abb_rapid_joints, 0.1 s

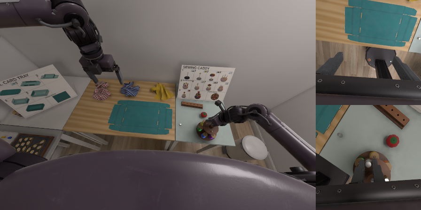R joints -6 62 -12 106 -59 -22 58, 421 -324 170, 28 21 -94, 60 -80 0, 16. L joints 139 45 -131 108 -77 30 145, 462 248 463, 0 0 -100, 0 -100 0, 110. Torso joints 875. Base. Camera 124 2 821, 52 3 -85, 5 -100 0
T_ROB_R: MoveAbsJ [-6.0,62.3,-12.3,105.9,-59.3,-22.4,58.5], vmax, fine, tool0;
T_ROB_R: g_MoveTo 15.8;
T_ROB_L: MoveAbsJ [138.8,44.8,-131.1,108.4,-76.7,29.8,144.9], vmax, fine, tool0;
T_ROB_L: g_MoveTo 110.0;
Set_torso [875.1];
Set_base [0.0,0.0,0.0];

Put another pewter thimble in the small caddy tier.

T_ROB_R: MoveAbsJ [-7.7,63.1,-12.0,105.9,-58.1,-21.3,56.7], vmax, fine, tool0;
T_ROB_R: g_MoveTo 0.1;
T_ROB_L: MoveAbsJ [138.8,44.7,-131.1,108.2,-76.6,29.8,144.8], vmax, fine, tool0;
Set_base [0.0,-0.1,0.0];
